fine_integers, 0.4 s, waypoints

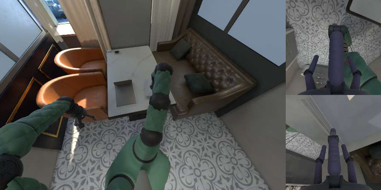R 229 -678 97, -14 2 -99, 58 -81 -10, 56. L 492 -53 286, 0 0 -100, 0 -100 0, 102. Camera 12 -64 973, 30 -48 -83, -85 -53 0
22893,-67801,9678,-29172,-9492,1951,5567,49214,-5322,28628,-31398,-6,31,10200

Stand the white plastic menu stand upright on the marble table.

22502,-67159,5949,-29151,-9491,1960,4071,49211,-5340,28620,-31407,-6,15,10199
